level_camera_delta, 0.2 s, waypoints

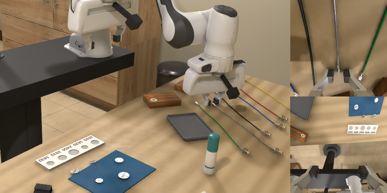R -79 318 1017, 0 100 0, -65 0 -76, 80. L 242 548 1208, 0 100 0, -91 0 -42, 20. Camera 560, 3 41 91, 100 -7 0

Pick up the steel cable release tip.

R500500500 L501501500500498500493
